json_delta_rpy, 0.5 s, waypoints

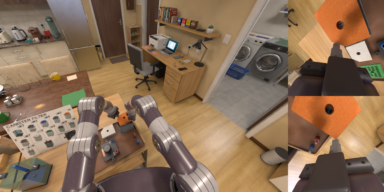R 569 -3 899, 16 -6 -99, 93 -32 17, 0. L 625 144 899, 32 -12 -94, -86 39 -34, 0. Base. Camera 27 -13 1687, 71 -10 -69, -14 -99 0

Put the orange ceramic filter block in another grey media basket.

{"right": {"position": {"x": -3.7, "y": 5.0, "z": -7.3}, "rotation": {"roll": 0.3, "pitch": -0.6, "yaw": -0.4}}, "left": {"position": {"x": -7.2, "y": -1.5, "z": -9.0}, "rotation": {"roll": -0.6, "pitch": 0.3, "yaw": -0.3}}}
